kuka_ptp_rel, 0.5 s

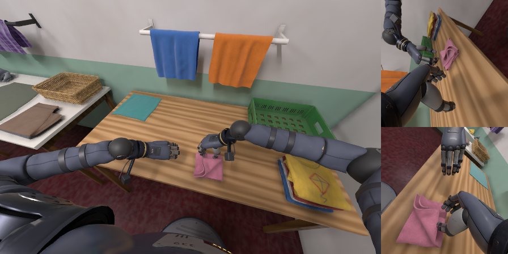R joints 75 30 -95 104 80 -49 -10, 444 8 85, -2 -8 -100, 12 99 -8, 35, tips 15 22 124, 21 72 125, 4 72 125, -13 73 122, -27 75 109. L joints 9 73 -38 136 49 -35 -34, 397 201 97, 53 5 -85, -13 99 -2, 70, tips 15 -4 125, 21 -89 125, 4 -89 125, -13 -90 122, -28 -91 108. Torso joints 698. Base. Head 14 48. Camera 127 19 627, 65 16 -74, 24 -97 0

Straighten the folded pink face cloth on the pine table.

R: PTP_REL {A1 -0.74, A2 -2.55, A3 -1.25, A4 -0.06, A5 -3.95, A6 -0.58, A7 4.23}
R: GRIP(35.7)
L: PTP_REL {A1 4.69, A2 1.32, A3 -1.20, A4 -4.83, A5 15.03, A6 -1.57, A7 -7.38}
L: GRIP(72.2)
L: SET_index({index_x 0.0, index_y -1.5, index_z 0.0})
